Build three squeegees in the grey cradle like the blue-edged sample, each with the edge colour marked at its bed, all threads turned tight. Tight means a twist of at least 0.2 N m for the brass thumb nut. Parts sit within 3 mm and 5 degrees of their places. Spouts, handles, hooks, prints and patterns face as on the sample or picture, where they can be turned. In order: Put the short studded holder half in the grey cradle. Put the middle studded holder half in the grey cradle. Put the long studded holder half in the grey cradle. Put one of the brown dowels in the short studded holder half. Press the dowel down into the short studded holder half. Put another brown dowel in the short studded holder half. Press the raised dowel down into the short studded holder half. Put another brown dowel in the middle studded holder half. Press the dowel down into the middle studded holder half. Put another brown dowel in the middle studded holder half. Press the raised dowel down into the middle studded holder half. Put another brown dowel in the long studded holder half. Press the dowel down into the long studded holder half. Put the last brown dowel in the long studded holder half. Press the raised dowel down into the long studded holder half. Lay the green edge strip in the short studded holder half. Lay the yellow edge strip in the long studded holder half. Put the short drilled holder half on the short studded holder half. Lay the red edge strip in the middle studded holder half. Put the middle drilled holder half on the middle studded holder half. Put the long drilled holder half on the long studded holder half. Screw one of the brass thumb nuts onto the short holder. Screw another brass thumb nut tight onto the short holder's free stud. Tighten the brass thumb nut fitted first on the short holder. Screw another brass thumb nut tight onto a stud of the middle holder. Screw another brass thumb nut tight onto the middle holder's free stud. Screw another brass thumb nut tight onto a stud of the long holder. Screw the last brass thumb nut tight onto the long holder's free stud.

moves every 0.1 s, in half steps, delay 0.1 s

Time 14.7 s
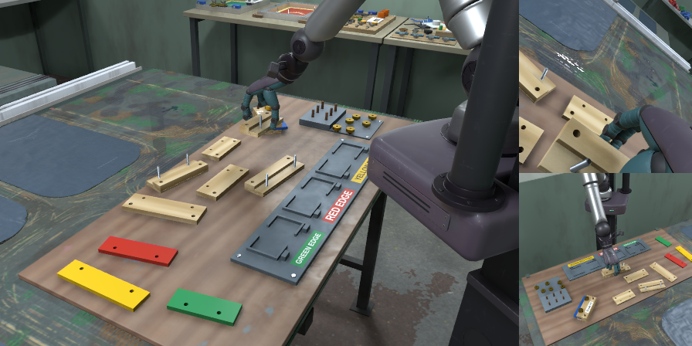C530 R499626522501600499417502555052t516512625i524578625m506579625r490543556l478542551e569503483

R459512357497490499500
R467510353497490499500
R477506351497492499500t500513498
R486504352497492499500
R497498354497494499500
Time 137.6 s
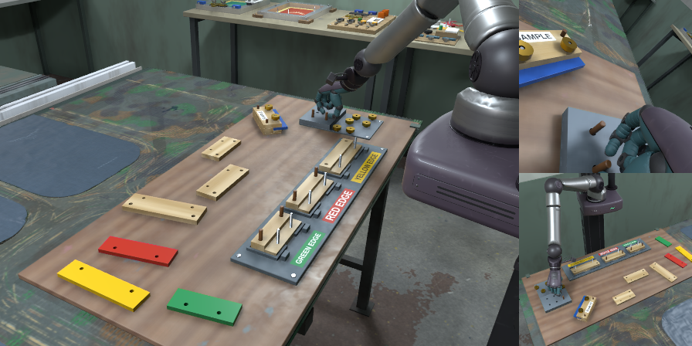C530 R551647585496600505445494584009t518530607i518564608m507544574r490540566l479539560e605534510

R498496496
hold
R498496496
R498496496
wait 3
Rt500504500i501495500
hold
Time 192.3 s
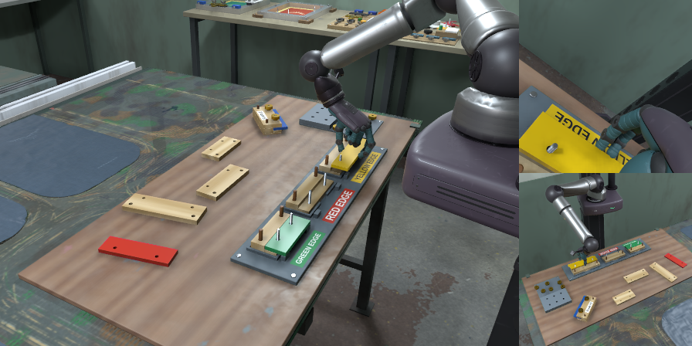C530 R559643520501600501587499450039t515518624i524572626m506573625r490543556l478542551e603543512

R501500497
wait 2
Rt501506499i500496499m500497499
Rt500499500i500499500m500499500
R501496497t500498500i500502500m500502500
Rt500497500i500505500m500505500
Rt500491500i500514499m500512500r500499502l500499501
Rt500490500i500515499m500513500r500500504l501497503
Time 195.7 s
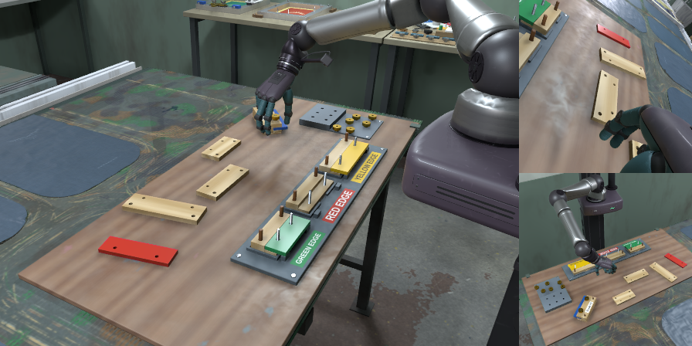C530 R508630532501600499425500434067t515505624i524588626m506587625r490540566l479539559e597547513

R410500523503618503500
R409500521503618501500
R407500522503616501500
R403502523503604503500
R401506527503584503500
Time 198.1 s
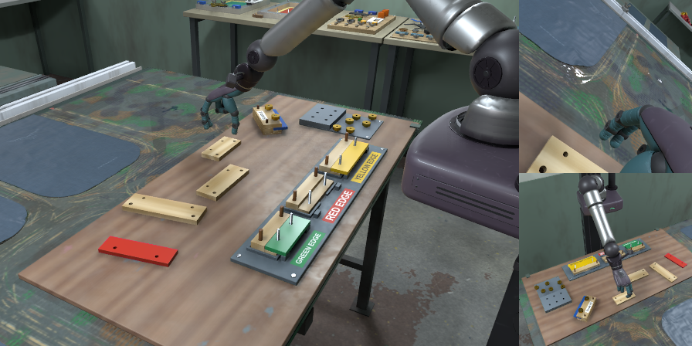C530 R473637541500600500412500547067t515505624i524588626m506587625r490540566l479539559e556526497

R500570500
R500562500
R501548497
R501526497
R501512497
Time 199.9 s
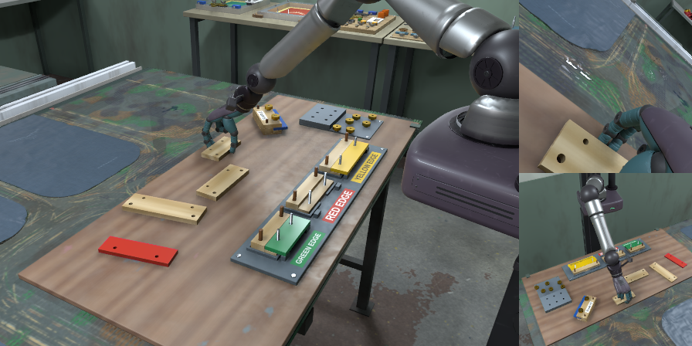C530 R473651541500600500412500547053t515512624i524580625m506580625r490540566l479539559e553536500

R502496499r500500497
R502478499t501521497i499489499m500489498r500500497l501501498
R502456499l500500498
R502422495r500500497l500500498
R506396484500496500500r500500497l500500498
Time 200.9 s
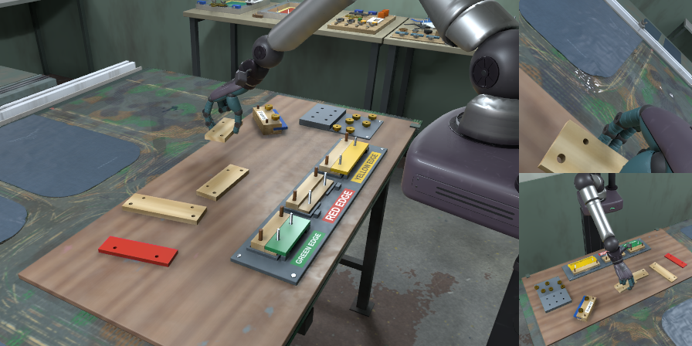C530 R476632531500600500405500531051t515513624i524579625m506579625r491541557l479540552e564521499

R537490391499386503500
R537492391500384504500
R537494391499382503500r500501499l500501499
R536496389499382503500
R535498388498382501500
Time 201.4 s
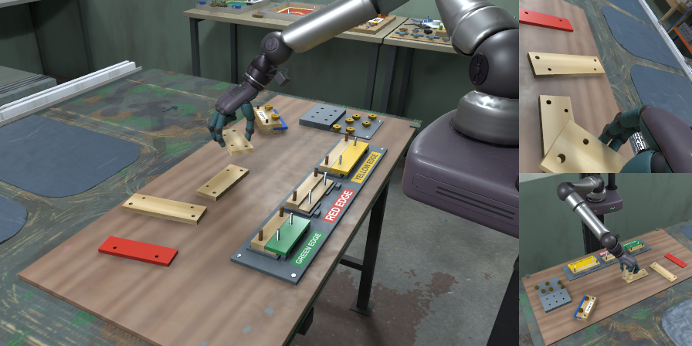C530 R484631509501600501409501458051t515513624i524579625m506579625r490542556l478541551e584537510

R537500387498384501500
R537500387498384501500e452542500
R537500387497384499500e439534495
R537500387497382499500e431526490
R538500389499382498500e420516484
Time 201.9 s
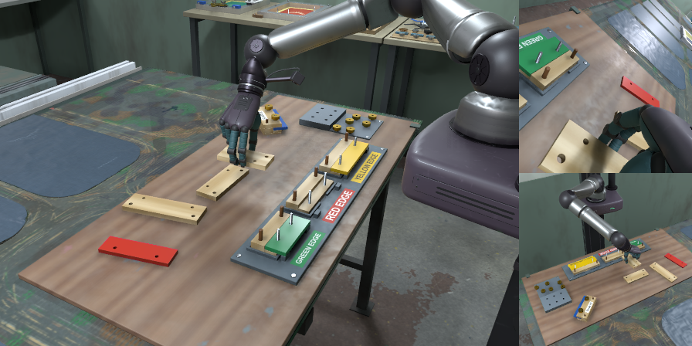C530 R491630487499600501467500406051t515513624i524579625m506579625r490542556l478542551e579546512

R537500387499382498500e410510477
R537500387499384498500e408506471
R537500387499384498500e405502466
R539500386499386498500e405496460
R540500383499392498500e405496455
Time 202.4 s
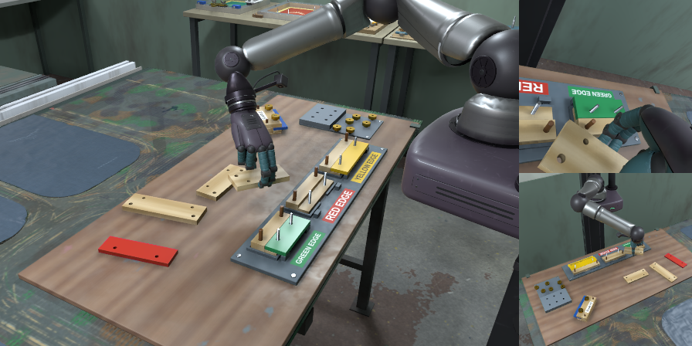C530 R499630465500600500546501411051t515513624i524579625m506579625r490542556l478542551e563547507

R538506384500414500500t502522497m499490498r500501500e419500458
R537512391500438500500
R529522419500464500500
R521526446
R513522473
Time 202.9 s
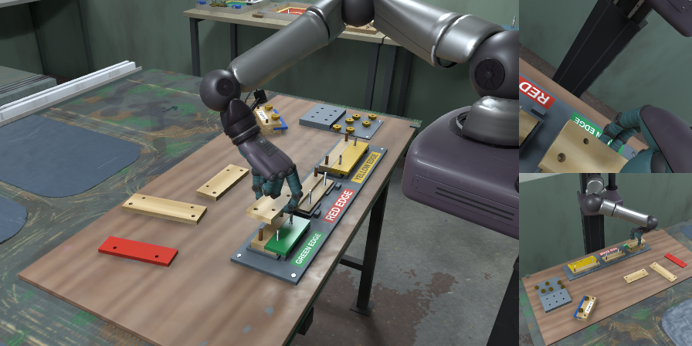C530 R506632443500600500587501450051t516514625i523579625m506579625r490543556l478542551e547547499

hold
hold
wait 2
R502500499
R502500499499498498500
R503504501
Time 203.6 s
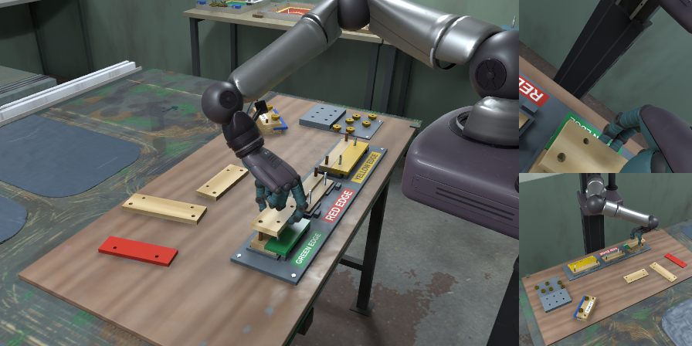C530 R507635439500600500588500452051t516514625i523579625m506579625r490543556l478542551e545549498

R503506501
R503510501
R502512499
R502512499
R502512499
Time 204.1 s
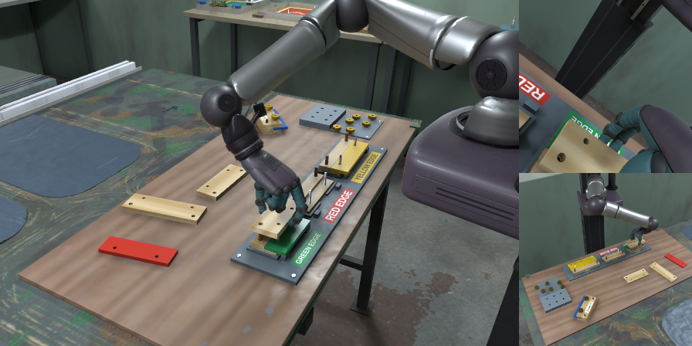C530 R507637439501600500588499453051t516514625i523579625m506579625r490543556l478542551e545550497

R503512501
R503512501
R503510501
R502510499t500521496
R502510499
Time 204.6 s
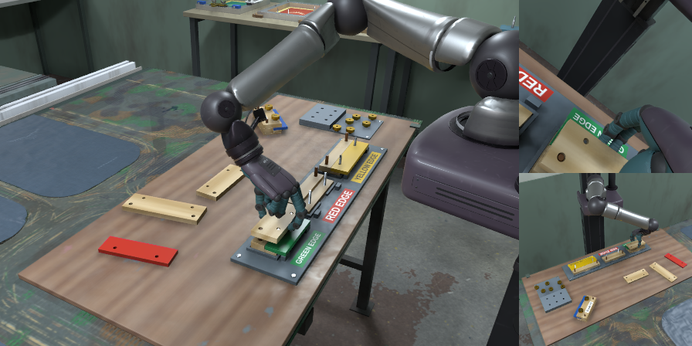C530 R507640439501600500588499453051t516514625i523579625m506579625r490543556l478542551e544551497

R502512499
R503512501
R503512501
R503510501
hold
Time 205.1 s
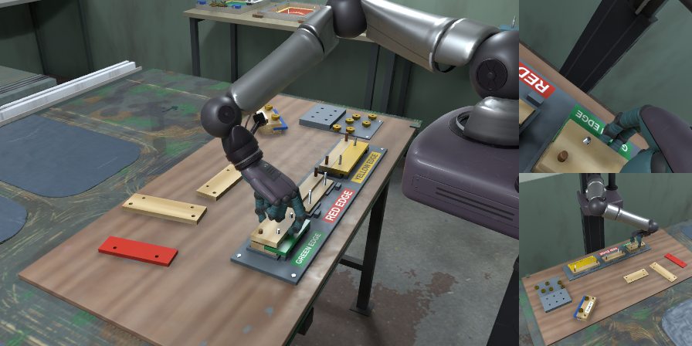C530 R507642439501600500588499453051t515514624i523579625m506579625r490543556l478542551e544553497

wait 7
R503498501t500511499i500495499m500495499
Rt500499500i500499500m500499500
R503496501t500498500i500502500m500502500
R503492501t500496500i500504500m500504500
R502480499t500492500i500509500m500510500r500499502l500499501e506496504
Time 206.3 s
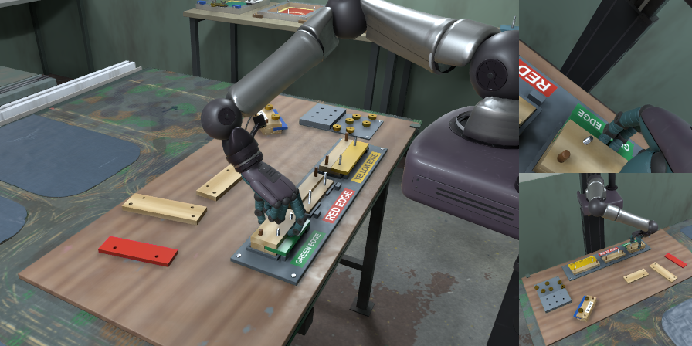C530 R507643440501600500588499453054t515511624i524580625m506580625r490543556l478542551e543553497

R497464499m500508500r500497504l501497503
R477444497501504502500t500496500i500504500m501504500r500499505l500499504
R452430494500510500500r500499503l500499503
R419440488500532500500r500500502l501499506
R394460486500556500500r500500502
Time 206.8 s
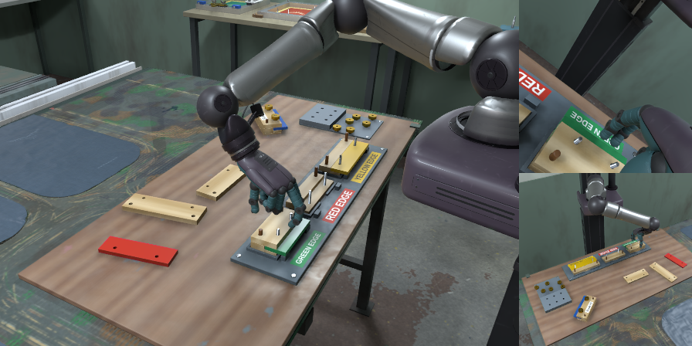C530 R504635439500600500587500451069t515504625i524589625m506589625r490541561l478540554e543550497

R378482484500576500500r500500502e469516478
R370492485501586502500r500500502e473524481
R368496484499592503500r500500502l500500501
R368498484499594503500r500500502
R368498484499596503500r500500502
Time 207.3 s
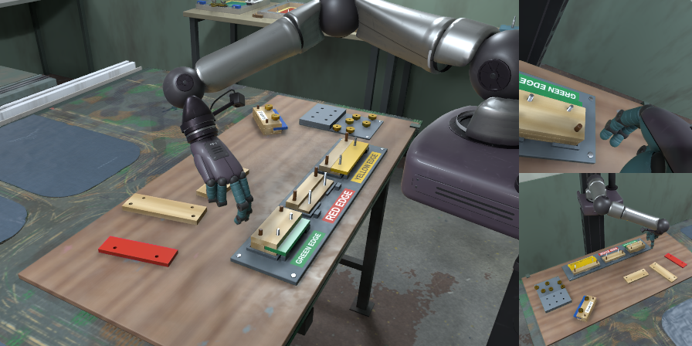C530 R481631436501600500555500417069t515505625i524589625m507589625r490541564l479539559e538552492

R368498484501594502500
R368500486501594502500r500499501
R370500485501590502500e467510468
R382508487499572503500e462516462
R397518487499550503500e457526453
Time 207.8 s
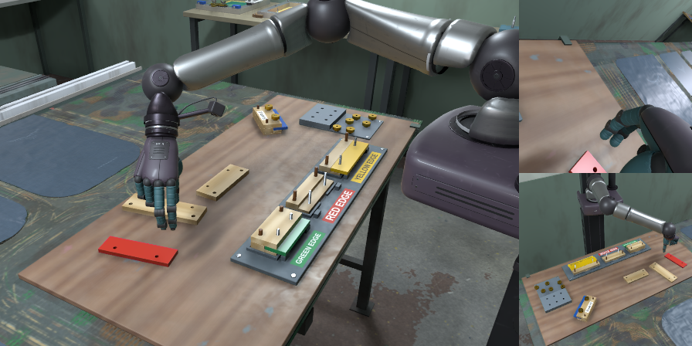C530 R454631432501600500494500400069t515505625i524589625m507589625r490540566l479539560e532553486

R424528490499528503500e459528454
R454534493e470530465
R480526498e483526481
hold
hold
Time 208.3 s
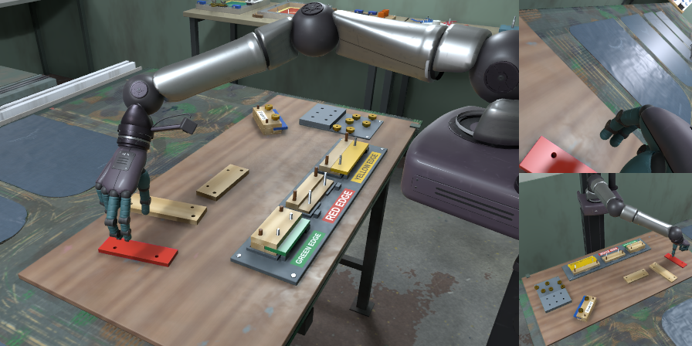C530 R439636430501600499471500404069t515505625i524589625m507589625r490540566l479539560e525558479

hold
R504500498
hold
R504510498t500505500i500495500m500495500
R504530500
R504552498i500495500m500495500
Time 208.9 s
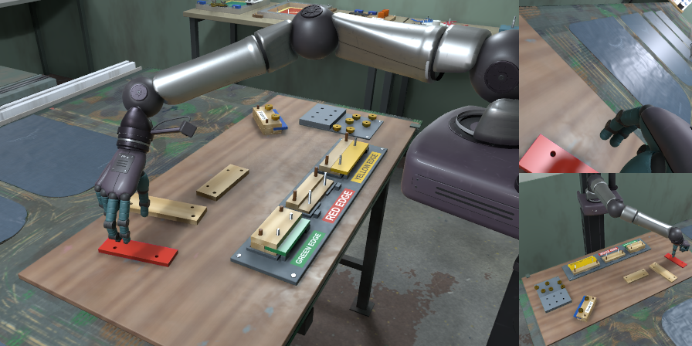C530 R438637430500600499471499404067t515505625i524588625m507588625r490540566l479539560e525559479

R504566498t500504500i500497500m500497500
R504566498t500505500i500497500m500497500l500500499
R503554501t500502500i500499500m500499500l500501500
R504538500t500506500i500496500m500496500r500500499l500500499
Rt500499500i501500500m499500500r499500500l500500501
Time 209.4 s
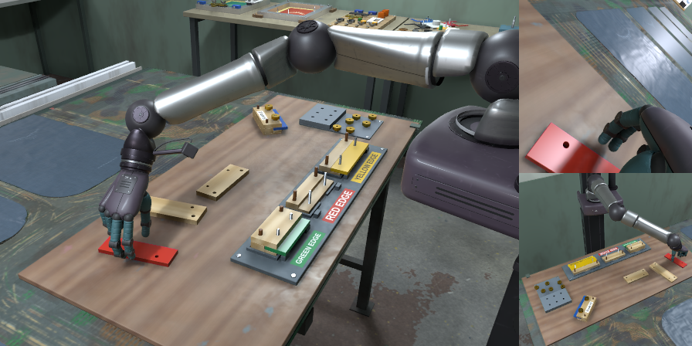C530 R439648430500600499471499404054t515512625i523582625m506582625r490540566l479539559e524566477

R504508498i500501500m500501500
Ri500502500m500502500r500500501
Rl501500500
Rt499498500
Rt499504500i500495500m500495500
hold
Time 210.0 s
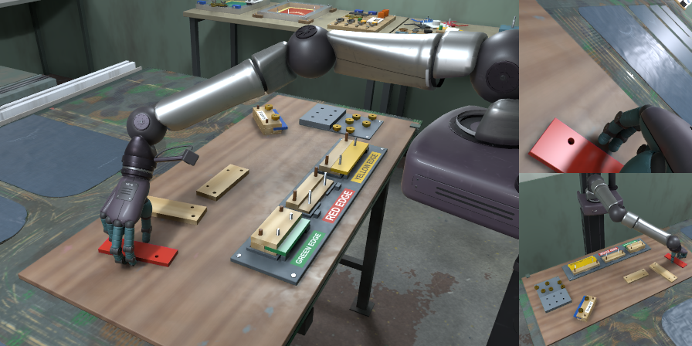C530 R439651430500600500471500404054t515513624i524582625m506581625r490540566l479539560e523567476

Rt500505500i500495500m500495500
Rt500505500i500495500m500495500
Ri500495500m500495500
R502500499500500500500t500505500i500495500m500495500
Rt500505500i500495500m500495500
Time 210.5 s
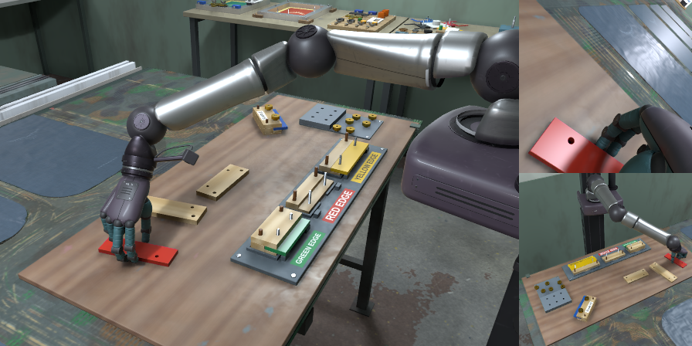C530 R439651430500600500471500404043t515516625i524574625m506574625r490540566l479539560e523567476

Rt500502500i500499500m500499500
Rt500507499i500498499m500498499r500500499l500500499
Rt500511498i499496499m500496498r500500497l500500497
R504498500t500513498i499495499m500495498
R504480500r500500497l501500497
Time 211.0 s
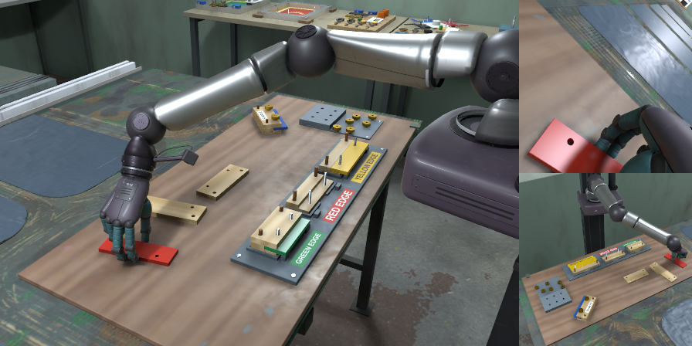C530 R439651430500600500471500404040t515516624i524572625m506572625r490540564l479539558e523567476

R504456500t501513498i500494499m500494499r500500497l501501497
R508420503r500500497
R518394507500502500500r500500497l500500498e522438532
R546396522500512500500r500500497l500500498e551420559
R578416537500526500500e580412582
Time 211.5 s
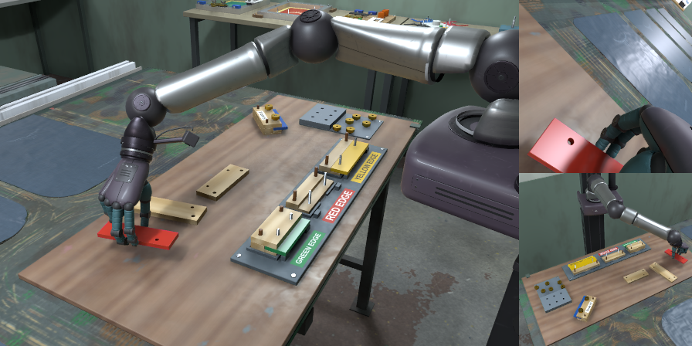C530 R440639431500600500471500404040t515517624i524572625m507572625r490540560l479540554e525561479

R608448550500546500500r500501498l500501498e609400593
R627474555500562500500e623390585
R635490558500574500500
R639498557498580501500i499494499r499501499l500501499
R641500556497582499500
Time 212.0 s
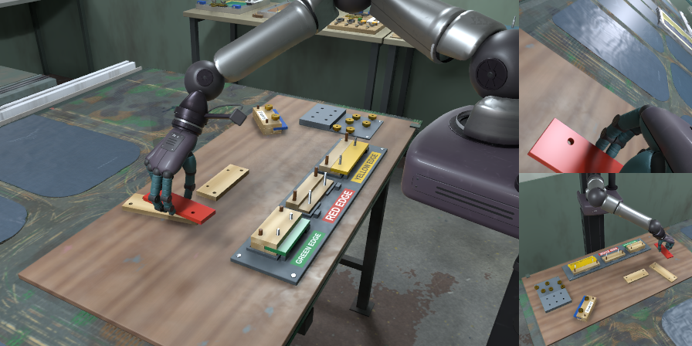C530 R461630441500600501439500421040t515517624i524572625m507572625r491541558l479541552e544540495

R641500556497584499500
R639500557499584498500r500501499
R636498560500586500500
R634496561500586500500
R633494564501586502500
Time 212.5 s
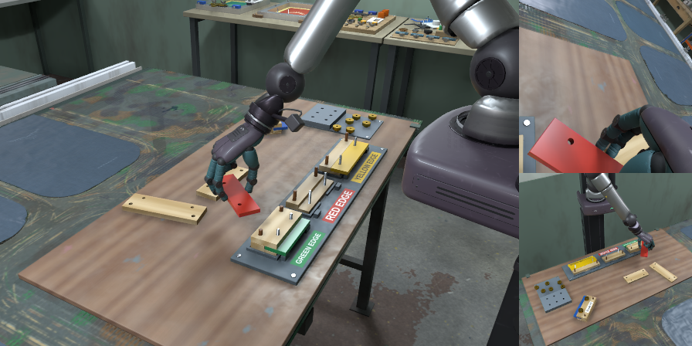C530 R488631453501600500405500468040t515517624i524572625m507572625r490542556l478541551e557508486

R634494565501586502500
R634496565502584499500
R636498565502582499500
R634500561502576499500
R628506557502562499500
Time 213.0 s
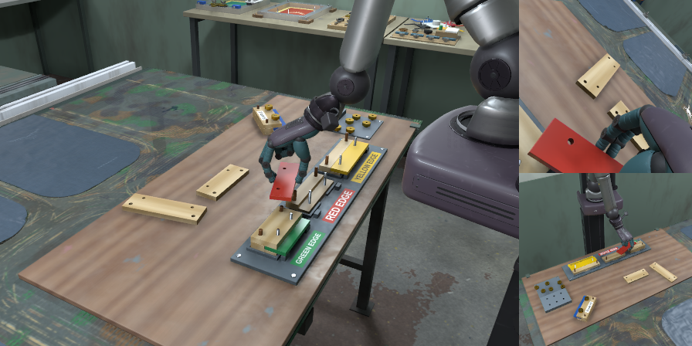C530 R514630466499600499403500525040t515517624i524572625m507572625r490542556l478541551e558493471

R614514550501542497500e533510538
R585524536501524497500e525524550
R558530524e513532551
R529524512e501528534
Re499516518
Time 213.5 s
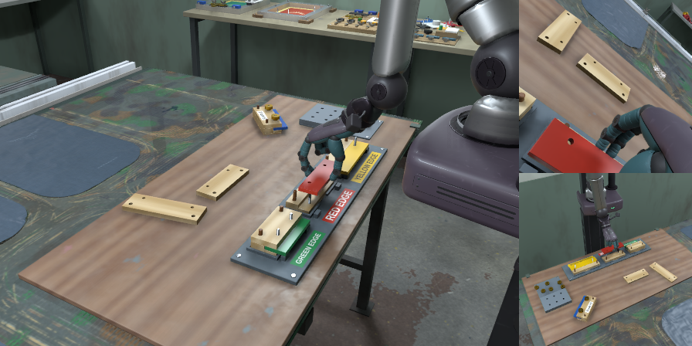C530 R533634475500600500413500548039t515517624i524572625m507572625r490542556l478541551e563495477

hold
R504500498
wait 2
R502500499501500502500
R501502502503500503500t502512498r500501499
R501504502506502504500
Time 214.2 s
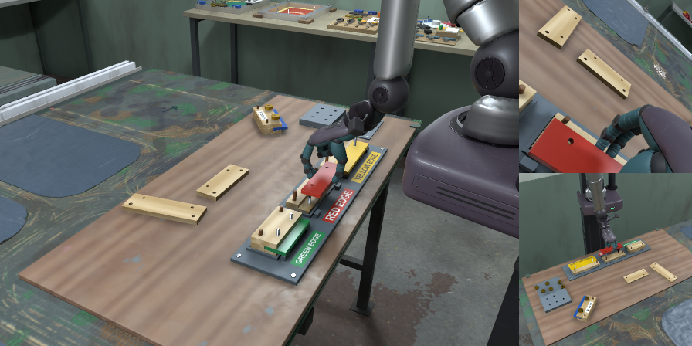C530 R533635475500600500413500548039t515517624i524572625m507572625r490542556l478541551e563497480

R501508502
R502510499
R502512499
R502512499
R502512499
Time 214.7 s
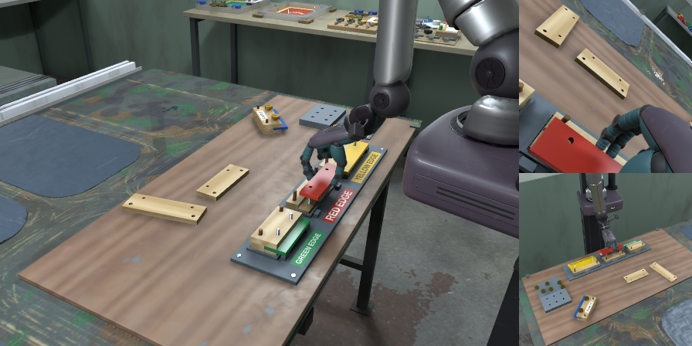C530 R533637476498600503413497549039t516517624i524572625m507572625r490543556l478541551e560500482

R502512499
R502512499
R502512499
R502510499
R502510499
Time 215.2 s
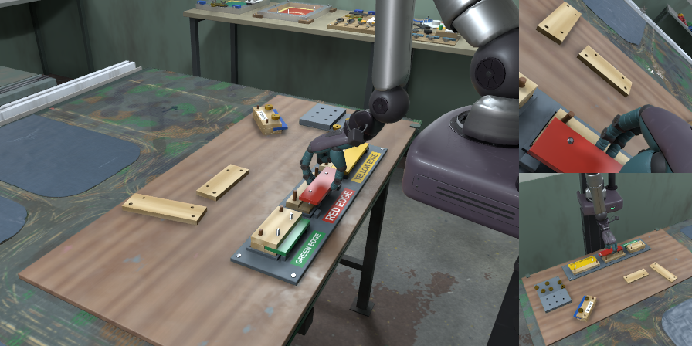C530 R533640475498600503413497549039t516517624i524572625m507572626r490543556l478541551e559504484

R502510499
R502512499
R502512499
R502510499
Rt500512499m499493498
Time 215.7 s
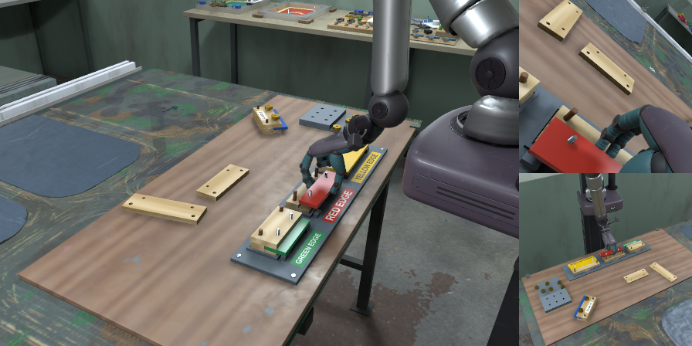C530 R533642476498600503413497549040t516517624i524572625m507572626r490543556l478541551e557507485

hold
hold
hold
Rt500510498i500495499m500495498
Rt500503500i500498500m500498500
Rt500499500i500501500m500501500
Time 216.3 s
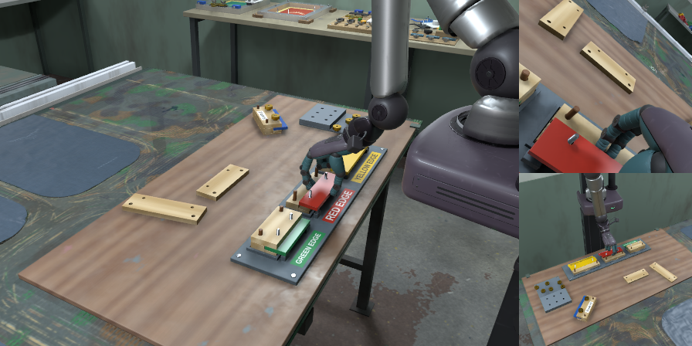C530 R533643476498600503413497549040t516517625i524572625m506571625r490543556l478541551e557508486

Rt500497500i500504500m500503500
Rt500495500i500506500m500505500
Rt500488500i500515500m500516500r500500503l500499502
R502498499t500491500m500514500r500499503l500498505
Ri500508500r500498507l500499504
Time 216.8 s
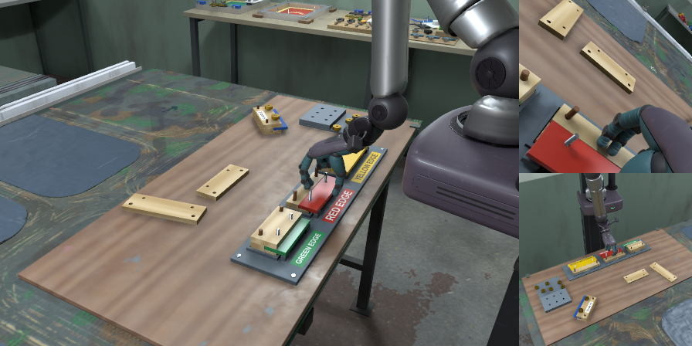C530 R533643476498600503413497549054t515510625i524579626m506579626r490543556l478541552e557508486

Rt500500499m500502500r500499503
Rr500500502l501500502
Rr500500502
R502498499l500500502
R500494500r500500502l500500502
R500480500r500500502
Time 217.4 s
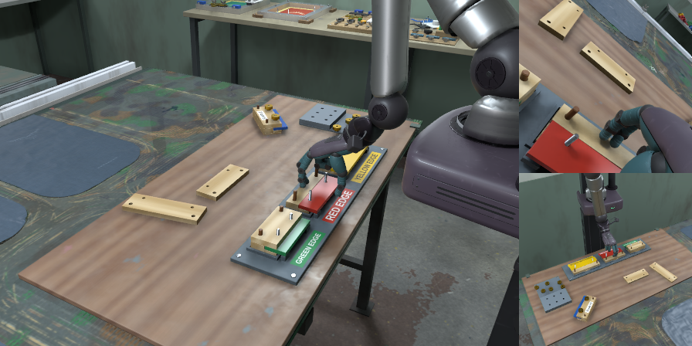C530 R533643476498600503413497549067t515506624i524588626m506588626r490541563l479540557e557507486

R496464502
R477442507r500500502l500500501
R453430517r500499501
R421440529498500501500
R399460538497500499500l501499501
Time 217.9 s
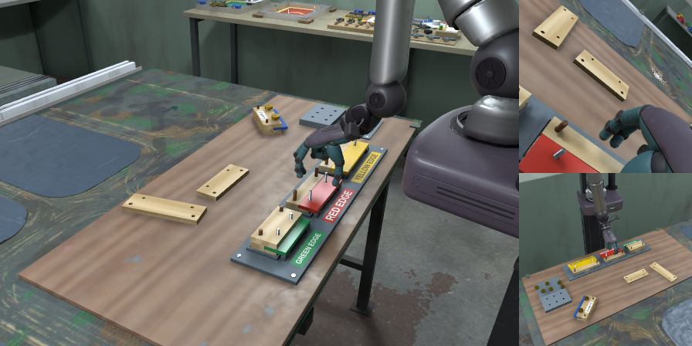C530 R530635477498600503413497549067t515506624i524588626m506588626r490541566l478540559e560498479

R382480545
R375490548497500499500
R373494549
R373496549
R372498547498500501500
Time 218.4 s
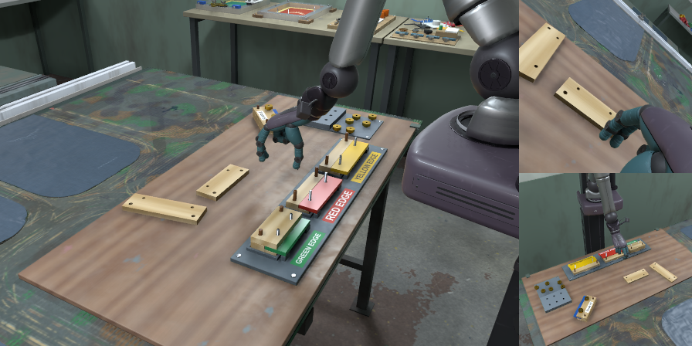C530 R507631485499600501413499549067t515506624i524588626m506588626r490540566l479539560e556494471

R374500546
R384508544497500499500
R397516539
R427526528
R455530517
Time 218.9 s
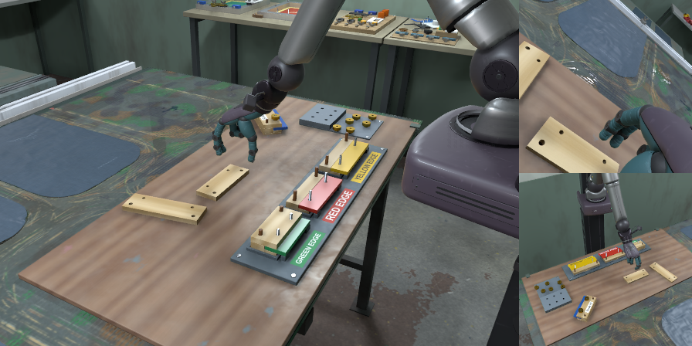C530 R483632494500600499413500549067t515506624i524588626m506588626r490540566l479539560e545501469

R482524508
hold
R501504502
hold
hold
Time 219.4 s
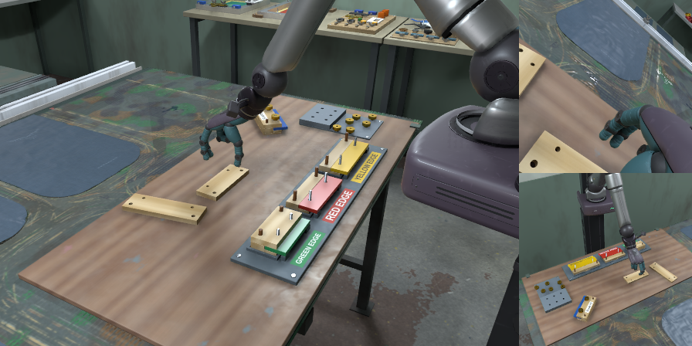C530 R477636496500600500413500549067t515506624i524588626m506588626r490540566l479539560e540506469

R503520501
R502542499
R502564499
R500570500
R503562501
